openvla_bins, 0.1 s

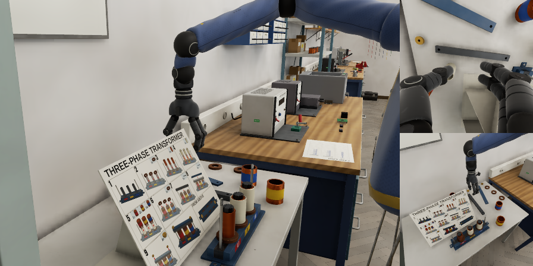R -54 50 1277, 1 97 25, 91 9 -39, 54, tips 0 -39 176, 15 38 178, -15 37 178. Base. Camera 551, 1 -97 -26

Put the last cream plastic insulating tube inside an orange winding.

113 137 124 128 128 128 91 128 128 128 128 128 128 128 128 128 128 128 128
